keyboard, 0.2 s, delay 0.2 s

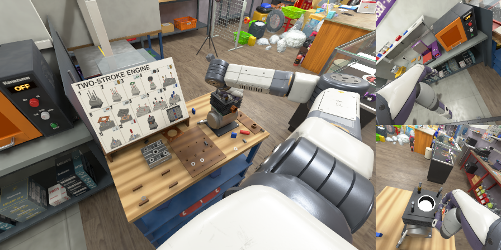R 175 470 609, -9 95 29, 95 0 30, 0, tips 19 38 103, 19 58 105, 7 45 64, -10 43 57, -22 42 52. L -575 173 -157, 0 100 0, 70 0 -72, 96, tips 15 12 123, 21 -106 124, 4 -106 125, -13 -107 122, -28 -104 102. Base. Head -44 47. Camera 687, 0 73 69, 100 0 0

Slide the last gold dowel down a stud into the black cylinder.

R> a1 f5
